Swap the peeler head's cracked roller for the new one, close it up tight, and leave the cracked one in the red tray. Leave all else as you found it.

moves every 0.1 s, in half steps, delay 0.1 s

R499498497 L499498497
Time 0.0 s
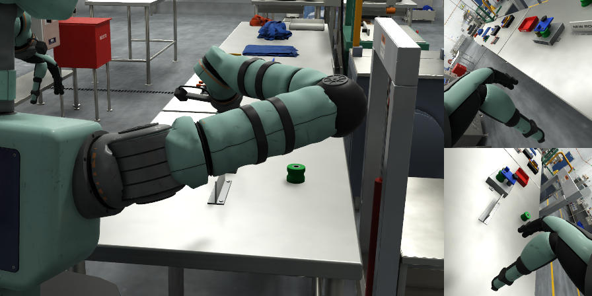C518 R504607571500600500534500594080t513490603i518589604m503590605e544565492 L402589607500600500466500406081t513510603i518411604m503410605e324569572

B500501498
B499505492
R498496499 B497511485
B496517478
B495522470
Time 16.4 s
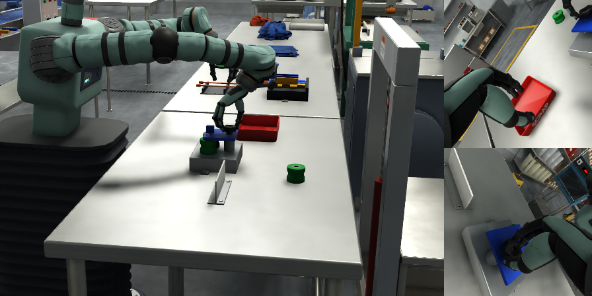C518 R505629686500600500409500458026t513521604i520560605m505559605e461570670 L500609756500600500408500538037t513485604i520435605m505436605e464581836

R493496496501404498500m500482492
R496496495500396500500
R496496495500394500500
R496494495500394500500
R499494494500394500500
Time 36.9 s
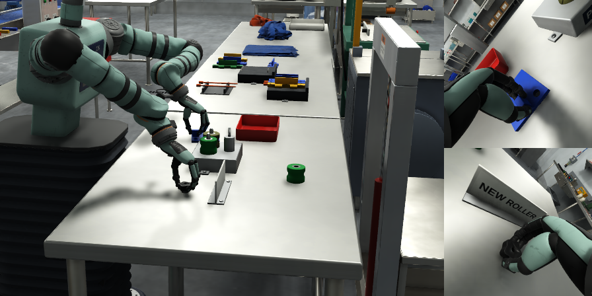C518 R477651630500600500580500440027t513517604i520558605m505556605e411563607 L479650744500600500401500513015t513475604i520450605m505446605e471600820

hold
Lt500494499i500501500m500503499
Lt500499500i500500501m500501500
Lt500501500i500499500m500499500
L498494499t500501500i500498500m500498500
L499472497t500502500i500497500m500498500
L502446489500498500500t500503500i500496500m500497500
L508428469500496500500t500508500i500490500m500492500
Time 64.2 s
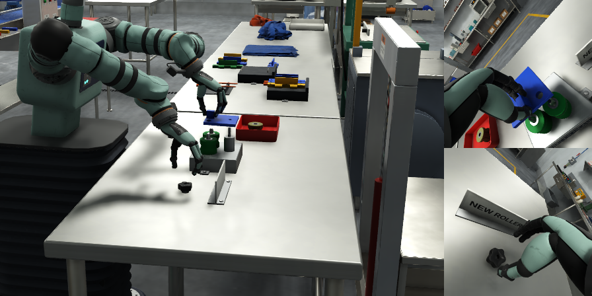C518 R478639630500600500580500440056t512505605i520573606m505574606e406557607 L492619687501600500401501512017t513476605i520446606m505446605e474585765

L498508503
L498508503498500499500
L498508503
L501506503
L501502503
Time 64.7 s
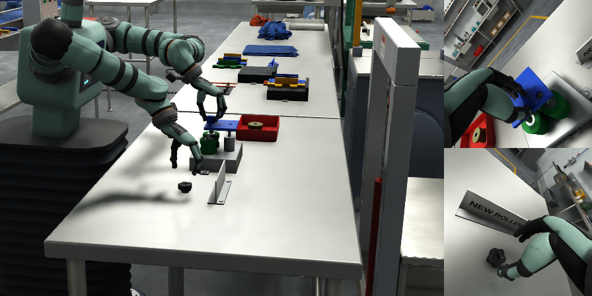C518 R478639630500600500580500440056t512505605i520573606m505574606e406557607 L492623687503600499401503512017t513476605i520446606m505446605e474588765

L498500503
L497498505
L495498504
L494498501
L496498500
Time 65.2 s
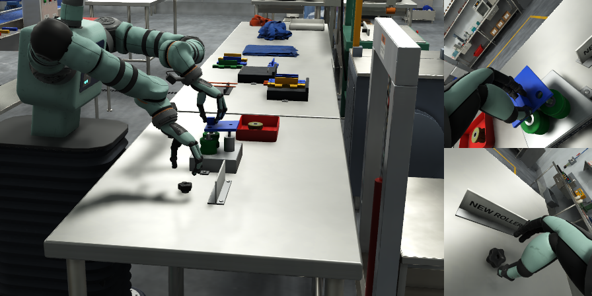C518 R478639630500600500580500440056t512505605i520573606m505574606e406557607 L492624687503600499401503512018t513476605i520447606m505446605e474589766

L498498499t502488496m500504499
L499500502
L500504504
L500512504
L498518503
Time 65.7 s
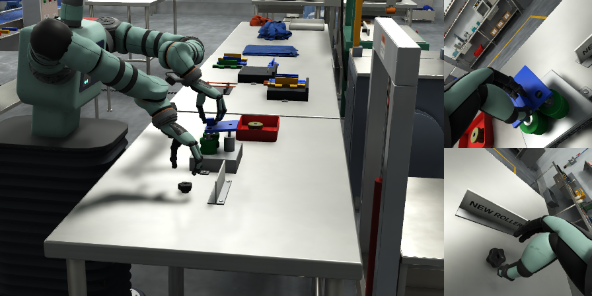C518 R478639630500600500580500440056t512505605i520573606m505574606e406557607 L492625687503600499401503512018t514477604i520447605m506447605e474589765

L498520503m500502500
L498522503
L499524502t500487497m500503499
L501528503
hold
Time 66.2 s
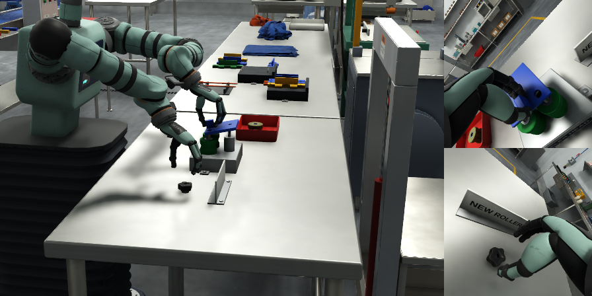C518 R477639630500600500580500440056t512505605i520573606m505574606e406557607 L492627687504600498401505512017t513477604i520448605m506447605e474591765

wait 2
L498526503
L498524503
L498508503502500501500
L498490503500500500500
L501478503
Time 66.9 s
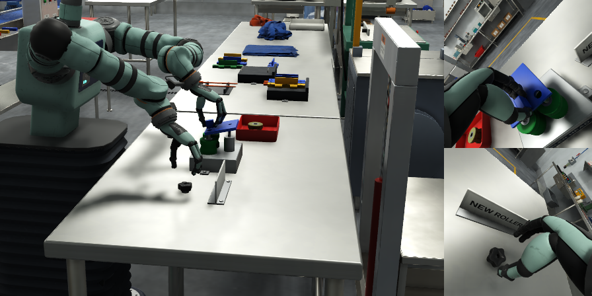C518 R477640630500600500580500440056t512505605i520573606m505574606e407558607 L492627687505600498401505512017t513478605i520448604m506447604e474591765

L498470503
L495466504
L495464504t502489497i499507498m499506498
L496470502
L499478502
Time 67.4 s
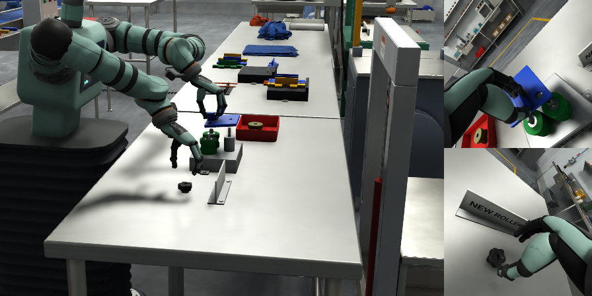C518 R478639630500600500580500440056t512505605i520573606m505574606e406557607 L493620687505600498401505512018t512477604i520447605m506446605e474586765

L501484503
hold
L496494502
hold
hold
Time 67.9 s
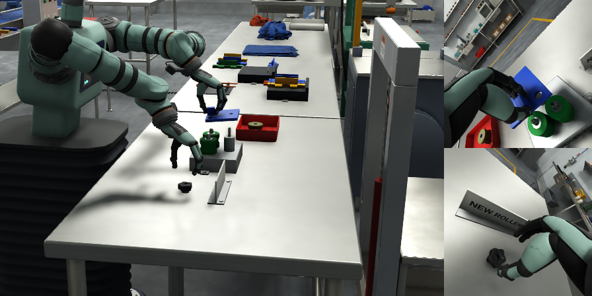C518 R478639630500600500580500440056t512505605i520573606m505574606e406557607 L493617687504600498401505512017t513477604i520447605m505447605e474584765

hold
L501504503498502506500
L501512503496504510500
L500516504495504511500
L500516504497506512500
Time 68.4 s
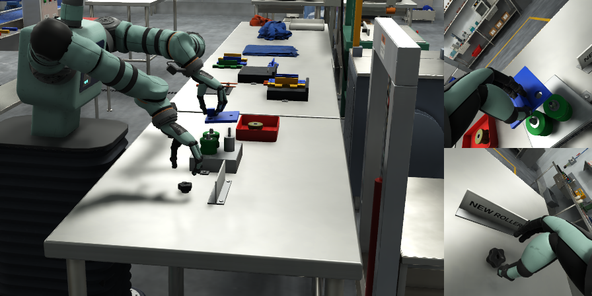C518 R478639630500600500580500440056t512505605i520573606m505574606e406557607 L493619687500600496401501513017t513477604i520447605m505447605e474586766

L498512503497504508500
L498508503
L499508502t500489498i498508498
L497510501
L499506502
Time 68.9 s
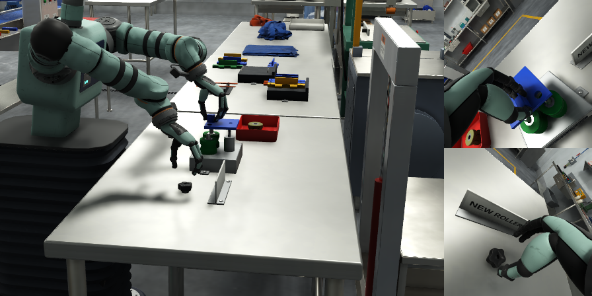C518 R478639630500600500580500440056t512505605i520573606m505574606e406557607 L493623687494600495401495516017t513477605i520447606m505447605e475590768

L501502503
L498500506
L496498507
L493498503
hold
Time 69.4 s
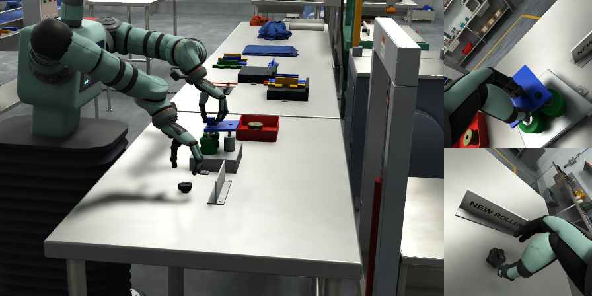C518 R478639630500600500580500440056t512505605i520573606m505574606e406557607 L493624687495600495401495516018t512478605i520448606m505447605e475591768

L497498498
L499498497
L502498501
L502498504
L501500506
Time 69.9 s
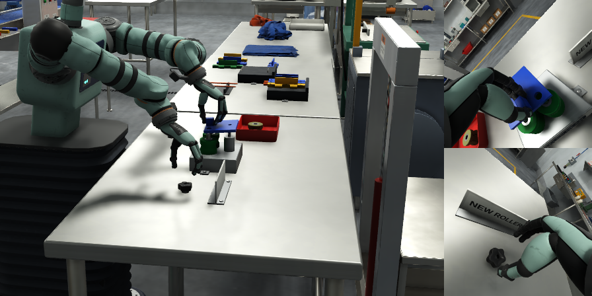C518 R478639630500600500580500440056t512505605i520573606m505574606e406557607 L493625687495600495401495516018t512478605i519448606m505448605e474591767

L500504504m500503499
L498512503
L498518503
L501520503e494522498
L501520503t502485496i500505498m500502499
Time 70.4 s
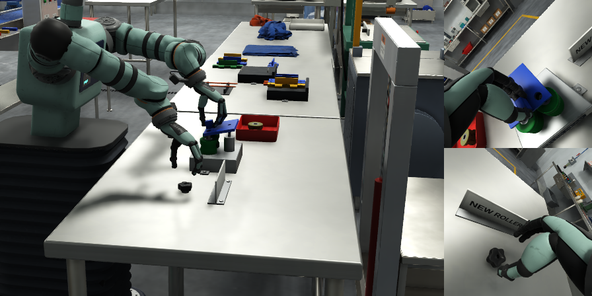C518 R478639630500600500580500440056t512505605i520573606m505574606e406557607 L492627687495600495401496516018t512479605i519449605m505448604e474592768

L498512503
L498506503
L500502504t501488497i499507498m500503499
hold
L501502503
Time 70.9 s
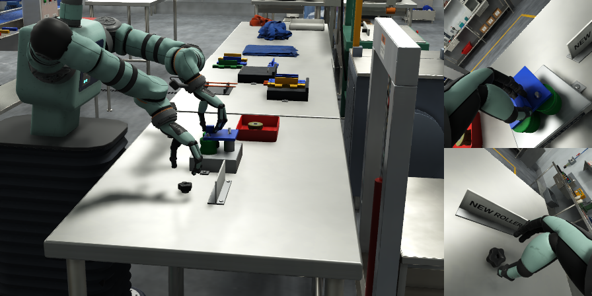C518 R477639630500600500580500440056t512505605i520573606m505574606e406557607 L492631687495600495401495516017t513477605i521448605m505447605e473595768

hold
R499500502500502500500t500502500i500499500m500497500
R498512503500506500500t500504500i500497500m500495500
R498526503500508500500t500504500
R500534504500508500500t500504500i500497500
R498536503500506500500t500502500i499500500
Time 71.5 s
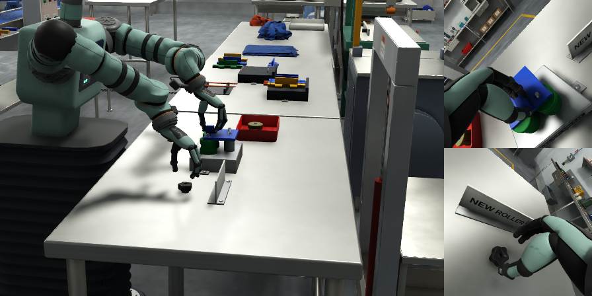C518 R477643630500600500578500437050t513508605i520571606m505570606e409558607 L493631687495600495401495516017t513478605i521449605m505448604e473595768

R498532503t501509499i499496499m500495498
R498524503t500500499i500500499m500499500
R499512502t500509499i500495499m500496499
R499502502t500497500i501500500m500502500
hold
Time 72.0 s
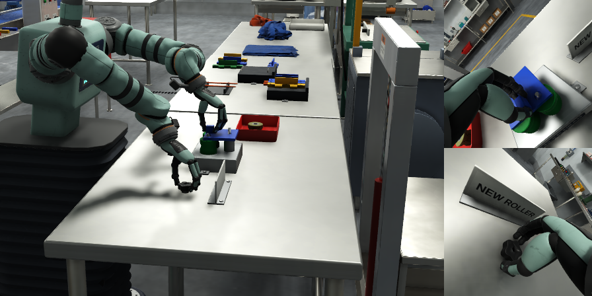C518 R477651631500600500576500435041t513513604i520568605m505567605e414562608 L493631687495600495401495516017t512478605i521449605m505448604e473595768

hold
R499496502500502500500t500503500i500497500m500497500 Lt501491498i498505498
R499496502500504500500i500495500m500496500 Lt500497500i499502500m500501500
Rt500505500m500496500 Lt500501500i500499500m500499500
Rt500504500i500495500m500496500 L500496504t500501500i501499500m500498500
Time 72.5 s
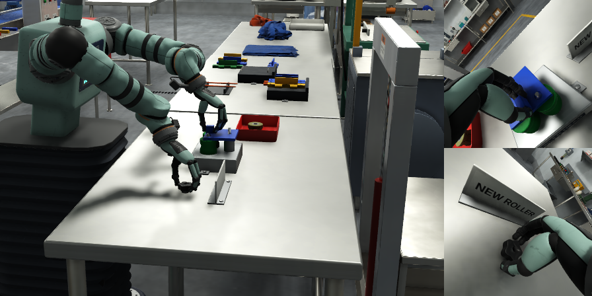C518 R477651631500600500575500434038t513514604i520566605m505565605e414562608 L493631687495600495401495516018t512478605i520448605m505448604e473595768

Rt500503500i500496500m500496500 L498476506t500501500i501498500m500497500
Rt500503500i500496500m500496500 L499452513t500502500i500497500m500497500
Rt500498500i500501500m500496500 L501440539501504498500t500505499i500493500m500494500
Rm500496500 L503440566501508498500t500509499i500488500m500489501
Rt500507499i499497499m500498499 L506454587501508498500i500488500m500489501
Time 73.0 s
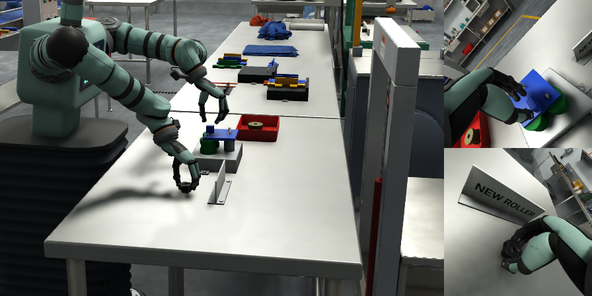C518 R477651630500600500575500434031t513517604i520561605m505560605e414562608 L493623691495600495402496517025t512482605i521444606m505443605e475591771

Rt501517497i499492499m500496499 L509470598503508499500i499492500
R499492502t501514498i499494499m500498499 L508480602503510499500t500502500
R499488502t500509499m500497499 L508484602504510498500e500510597
R499482502t500510498i499494499m500495498 L508484602504510498500e492512594
R497472501t500513497i499492499m500494498 L508484602504510498500e485508597
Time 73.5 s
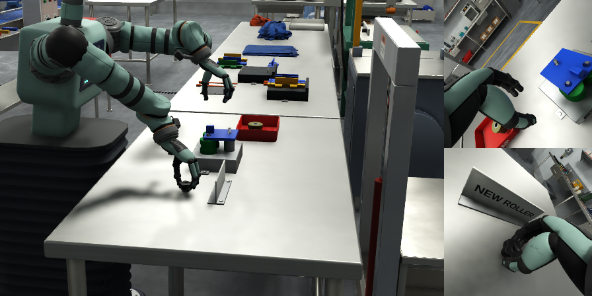C518 R477650631500600500575500434029t513519604i520561605m505560605e413561608 L496615716497600497403498526044t512490604i520433606m505433605e478589797

R497450501t501513497i499493499 L507484604504510498500e478508598
R498428503t501515496i499491498m500493498 L507484604503510499500e470508595
R500408507 L508484600503510499500e465508589
R503398514498498499500t501517496i499490498m500492498 L507484593504508498500e462506582
R518414542498488499500t502519495i499489498m500491498 L506488573504506498500e469504561
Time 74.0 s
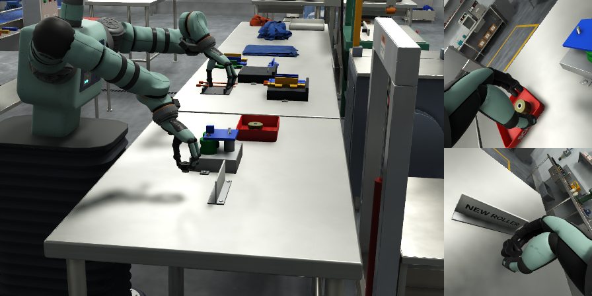C518 R478635631500600500575500434028t513519604i520560605m505559605e406556607 L498611744499600499406499535044t512490604i520433606m505433605e471591823

R535440572500478500500t502521494i499488497m500490497 L504492550503504499500
R546466588499472502500 L503496525
R549484595500468500500e574478540
R547492597500468500500 L499498502500500500500
R546492598501468498500
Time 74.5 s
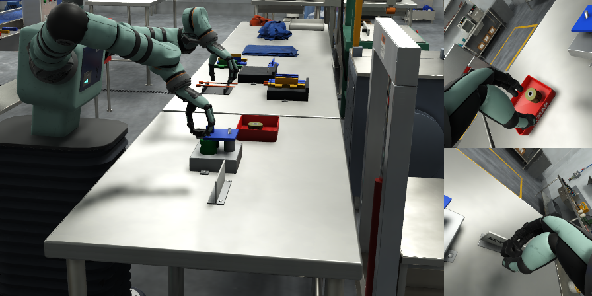C518 R487621650500600499587500451027t513519604i521559605m505559605e416549614 L500609755500600500407500538044t512490604i520433606m505433605e466591833

R545494600503468499500
R546494598503468499500
R547494597501468498500
R546496588501468498500
R530502557501464498500
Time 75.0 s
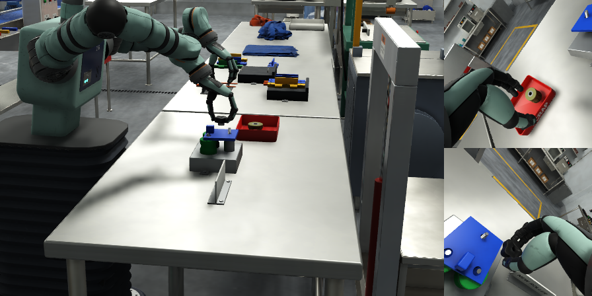C518 R501619677500600499598500479027t513519604i521559605m505559605e434548627 L500609756500600500407500538044t512490604i520433606m505433605e466591834

R511506524501462498500
R500510504501464498500
R497510498501466498500t502518495i498491498m500492497
R498508496501472498500t502515496i499492498m500494498
R500504500500480500500
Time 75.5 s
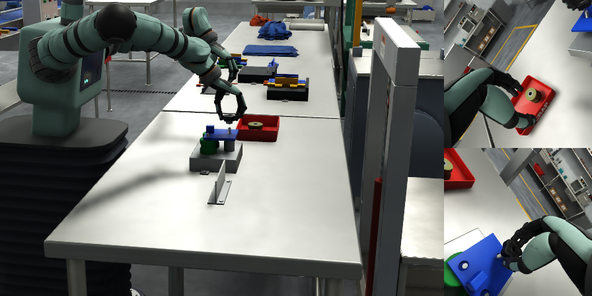C518 R505622685500600499599500513027t513519604i520559605m505559605e437551628 L500609756500600500408500538044t512490604i520433606m505433605e466591834

R499500502500490500500i499492498
hold
hold
hold
R498498499
R498498499
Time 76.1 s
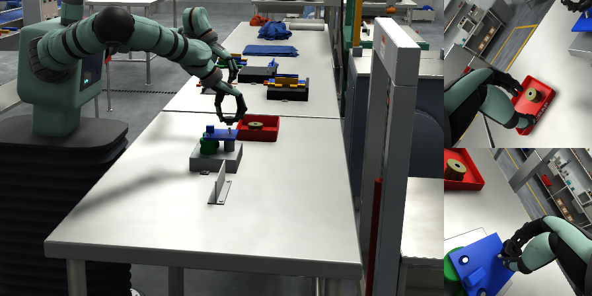C518 R505623685501600500597499522028t513519604i520560605m505559605e437552627 L500609756500600500407500538044t512490604i520433606m505433605e465591834

R497500498 L497496498
hold
hold
L498498499
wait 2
R498498499
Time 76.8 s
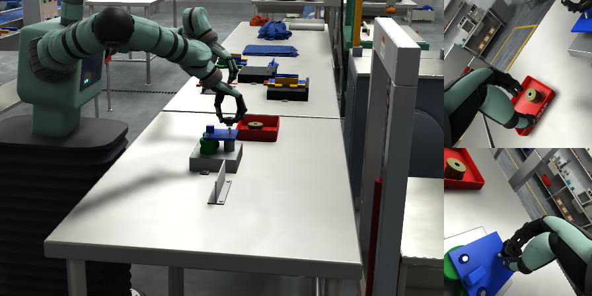C518 R505623685501600500598499522028t513519604i520560605m505559605e437553627 L500609755500600500407500538044t512490604i520433606m505433605e466591833

R498500499
R497502498
R497504501
R497504501
R498504499
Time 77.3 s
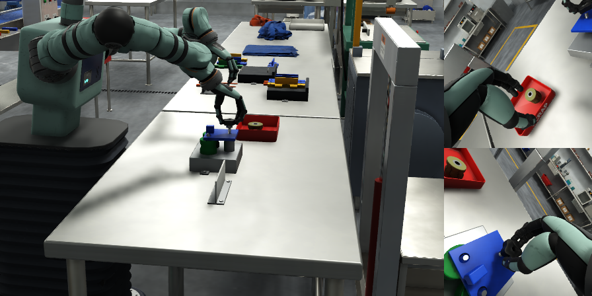C518 R505624685501600500598499522028t513519604i520560605m505559605e437553626 L500609755500600500407500538044t512490604i520433606m505433605e466591833

R498504499
R497502501
R497500501
hold
hold
hold
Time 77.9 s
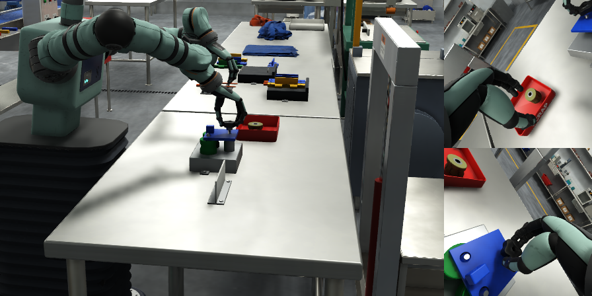C518 R505626685501600500598499522028t514519604i520560605m505559605e437554626 L500609755500600500407500538044t512490604i520433606m505433605e466591833

hold
R497496501
hold
R497496501
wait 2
R497502501500502500500
R497508501500506500500
R497508501500510500500
R497506501500520500500
R496502500500550500500e521488530
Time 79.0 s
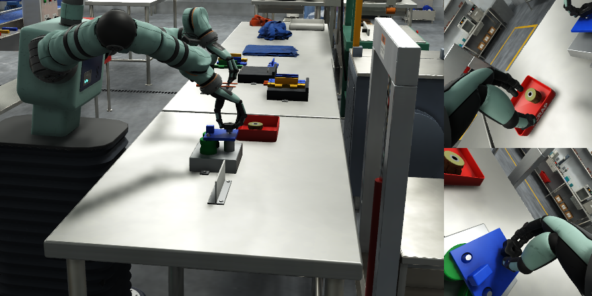C518 R505627685500600500598500518028t514519604i520560605m505559605e438555627 L500610755500600500407500538044t512490604i520433606m505433605e466591833

R494498501500582500500i499491498m500493498
R494500501500596500500t501517496i498489498m500492498
R494498501500598500500t501519495i498488497m499490497
R494498501500598500500t502520494
R496500500500598500500
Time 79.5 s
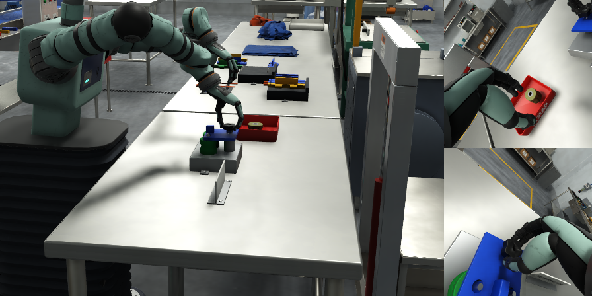C518 R505628685500600500586500448027t513519604i520560605m505559605e446551640 L500610755500600500407500538044t512490604i520433606m505433605e466591833

R496500500499598502500
R496498500499598502500
R497498501500600500500
R497500501500598500500
R497500501500596500500
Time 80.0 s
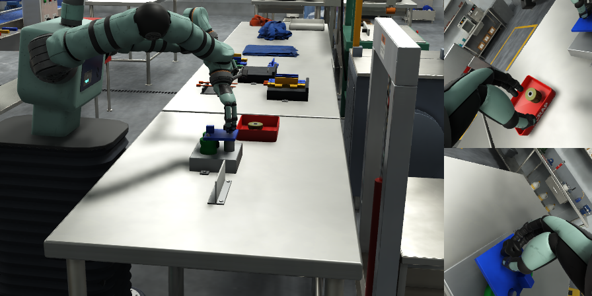C518 R505628685500600500508500400027t513519604i520560605m504559605e455554660 L500610756500600500407500538044t512490604i520433606m505433605e466591833

R497498501500598500500
R497498501500598500500
R497500501500588500500
R496498500500554500500
hold
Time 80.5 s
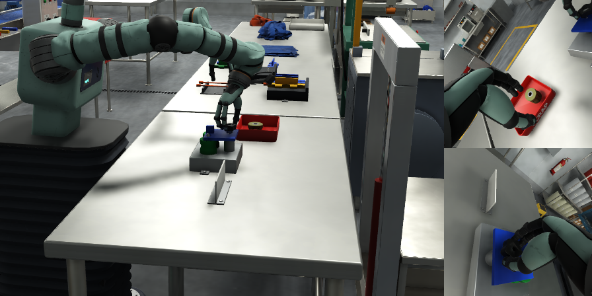C518 R505628686500600500426500433027t513519604i520560605m504559605e460563671 L500610755500600500407500538044t512490604i520433606m505433605e466591833

R496498500501502498500
hold
hold
R493498496t500516496i499491498m500494498
R490498489500496500500t500505499i500497499m500498499
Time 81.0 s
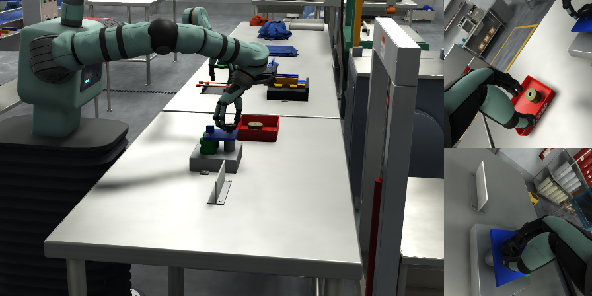C518 R505628686500600500420500440027t514519604i520560605m504558605e460564671 L500609755500600500407500538044t512490604i520433606m505433605e466591833

R491498477500490500500t500501500i500501500m500501500
R488498466500484500500t500501499i500503500m500503500e494498468
R487498461500482500500t501502500i500505501m500504501
R485498464500480500500t502506499i500504500m500504500
R479498470500480500500t500507499i500506500m500506500
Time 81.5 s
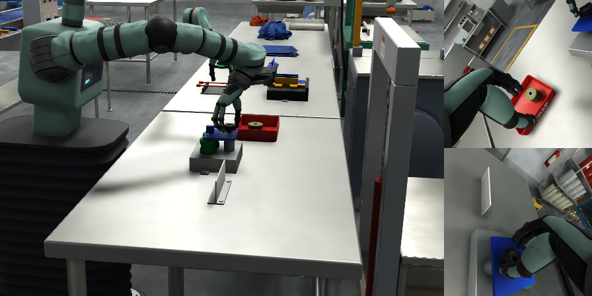C518 R504628681500600500426500433042t514506604i520561605m504560605e459562664 L500610756500600500407500538044t512490604i520433606m505433605e466591833

R473498478500480500500t497509500m500506500
R473498490500478500500t492510500m501505500
R475498503500478500500t491510500
R480498513500478500500t487507500
R488498519499478502500t487500500
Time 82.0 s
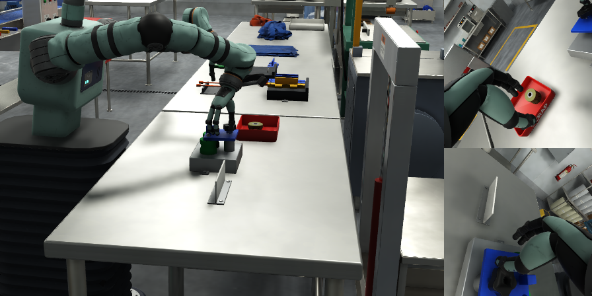C518 R499628676501600500438500422038t522516604i520567605m505567605e456558657 L500609755500600500408500538044t512490604i520433606m505433605e466591833

R498500522499478502500t487495500
R506500520500478500500t491491500
R514500516500478500500t495488501
R519498512500480500500t500487501
R523498505500480500500t503488501
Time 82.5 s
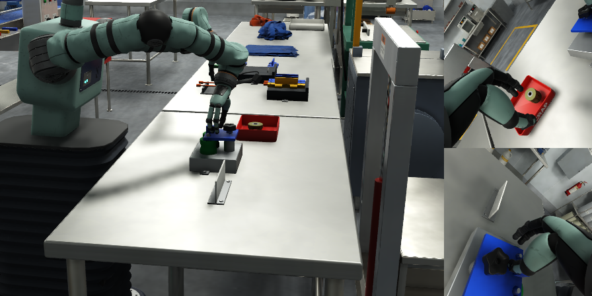C518 R499628681500600500453500412035t504519603i520567605m505567605e456557659 L500609755500600500407500538044t512490604i520433606m505433605e466591833

R524498499500480500500t506490501
R523498491500480500500t509493501
R520498484500480500500t511498501
R514498478501482498500t512503501
R507498474499482497500t510507501
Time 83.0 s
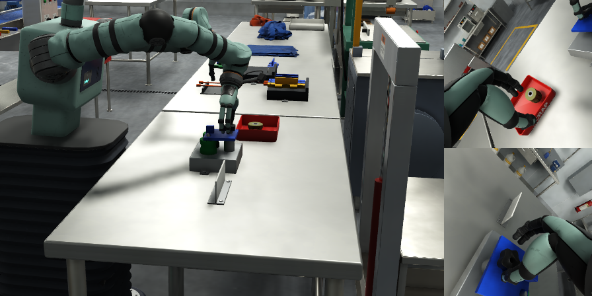C518 R505628681499600500470500405053t507502604i520567605m505567605e457557662 L500609756500600500407500538044t512490604i520433606m505433605e466591833

R497498472498482499500t507511501
R490498475500480500500t503513500
R484498480500480500500t498516500
R479498489500480500500t494515500
R475498498500480500500t489512500
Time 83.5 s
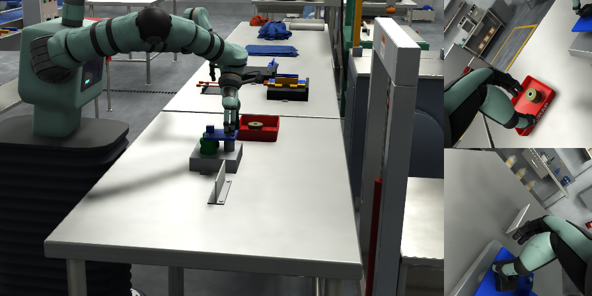C518 R506628675500600500485500401047t525507604i520567605m505567605e455555656 L500610755500600500407500538044t512490604i520433606m505433605e466591833

R476498508500480500500t488504500
R485498516500478500500t487497500
R493500522499478502500t488492501
R501500524499480502500t491487501
R508500524500480500500t495483502
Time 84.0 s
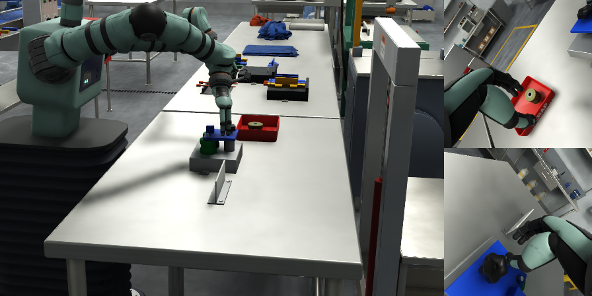C518 R502628676501600500503500400028t512526602i520567605m505567605e453553654 L499609755500600500408500538044t512490604i520433606m505433605e466591833

R517500522500480500500t500481502
R523500517500480500500t505483502
R526498507500480500500t509488501
R526498500500482500500t513495501
R523498491500482500500t514501501
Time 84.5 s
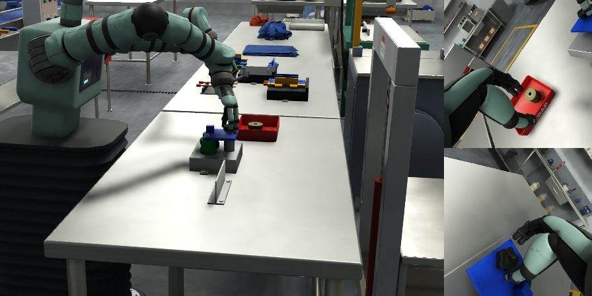C518 R507628681500600500520500402051t502503603i520567605m505567605e454553656 L500609755500600500407500538044t512490604i520433606m505433605e466591833

R516498482501480498500t513505501
R508498477501480498500t508508500
R502498475500482500500t503511500
R494498480500482500500t499513500e492506471
R487498483500482500500t497513500
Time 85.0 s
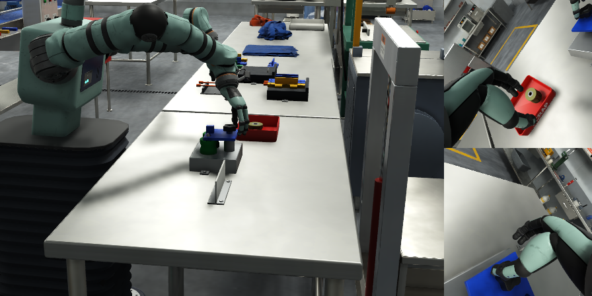C518 R511628678500600500536500407052t523502604i520567605m505567605e453553652 L500610756500600500407500538044t512490604i520433606m505433605e466591833

R487498487500486500500t493511500
Rt490507501
Rt488502501
Rt488498501
Rt486495501
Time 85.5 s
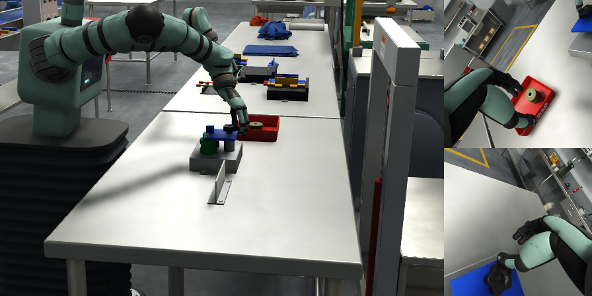C518 R510628675500600500543500410034t522520604i520567605m505567605e451553648 L500609755500600500408500538044t512490604i520433606m505433605e466591833

Rt485492500
Rt487490500
Rt490488500
R492498502t494486500
R488498504498492499500t498485500
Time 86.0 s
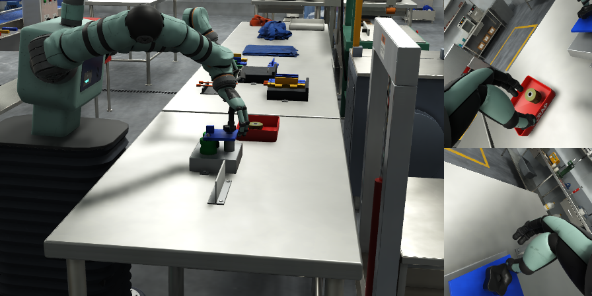C518 R510628675500600500544500410034t507520603i520567605m505567605e451553648 L500610755500600500408500538044t512490604i520433606m505433605e466591833

R482498505498484499500t501484501
R481498511500480500500t504484501
R484498518500480500500t506486501
R489498524500480500500t509490500
R497498527500482500500t509494500
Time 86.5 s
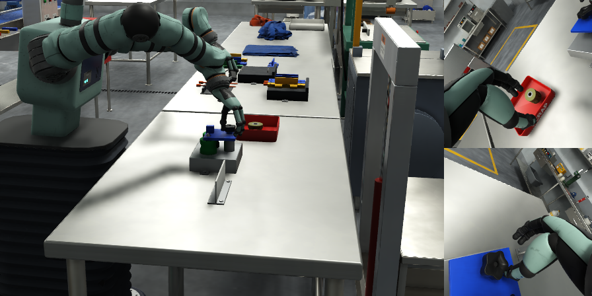C518 R507628677500600500555500416047t504507604i520567605m505567605e449552645 L500609755500600500407500538044t512490604i520433606m505433605e466591833

R506498525500482500500t509498500
R511496524500480500500t509501501
R517496518501480498500t508505501
R520496510501482498500t507507501
R521498501500482500500t503509500
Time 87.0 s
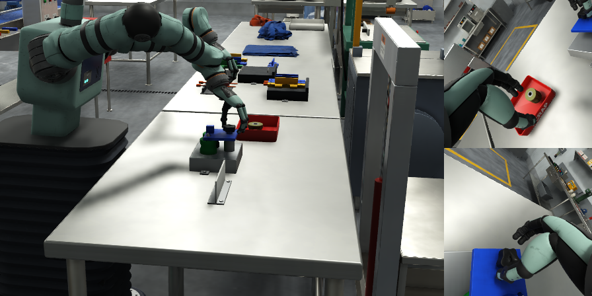C518 R509628683500600500569500427053t514501604i520567605m505567605e450552647 L500609755500600500407500538044t512490604i520433606m505433605e466591833

R519498496500482500500t501510500
R515498488501484498500t499512500
R510498480501484498500t497512500
R502498478500482500500t495512500
R495498478500480500500t494510500
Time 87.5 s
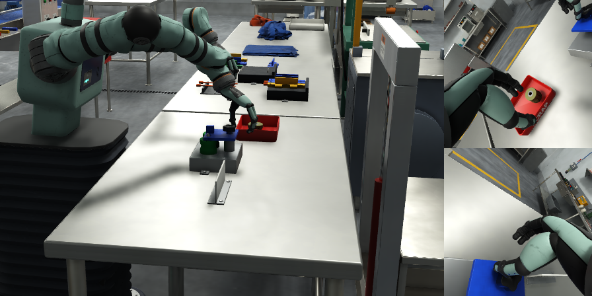C518 R514628682500600500580500439046t522508604i520567605m505567605e450554644 L500610756500600500407500538044t512490604i520433606m505433605e466591833

R487500480500480500500t489505499
R478500486500482500500t490499500
R474500496500482500500t488494500
R473502504500480500500t489489501
R476502515500480500500t492484501
